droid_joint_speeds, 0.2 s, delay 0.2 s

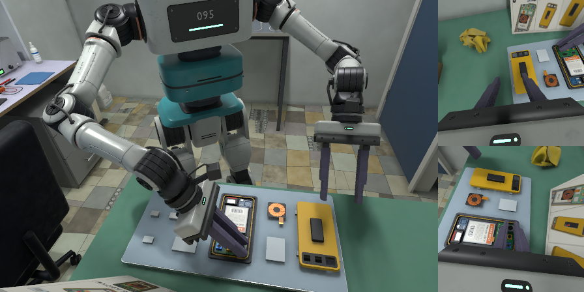R joints 61 33 -65 73 -99 57 -29, 624 -104 38, 31 51 -80, 86 -51 1, 16. L joints 51 35 -49 93 -129 69 12, 626 140 93, 53 -31 -79, -51 -86 -1, 62. Torso joints 373. Base. Camera 931 -235 585, -74 24 -62, 34 94 -6

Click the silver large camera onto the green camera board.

[0.04, 0.00, 0.00, 0.02, 0.00, 0.04, 0.02, 0.76, 0.00, 0.00, 0.00, 0.01, 0.00, 0.00, 0.00, 0.52, 0.001, 0.000, 0.000, 0.00]
